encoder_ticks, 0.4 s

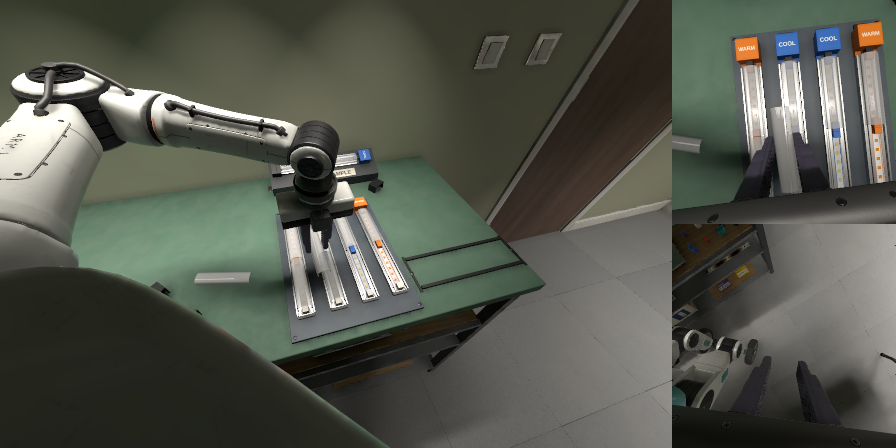R joints 114 102 -97 135 -82 105 30, 259 -400 152, 0 0 -100, 8 -100 0, 38. L joints 99 53 -105 121 82 -86 115, 413 250 77, 11 14 -98, 74 -68 -1, 28. Torso joints 386. Base. Head 30 46. Camera 140 40 496, 60 35 -72, 50 -87 0
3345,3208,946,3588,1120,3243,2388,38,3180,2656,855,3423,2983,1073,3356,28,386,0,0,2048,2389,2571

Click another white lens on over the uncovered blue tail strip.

3345,3208,946,3588,1121,3242,2389,38,3130,2462,884,3316,2980,1080,3424,0,386,0,0,2048,2389,2571
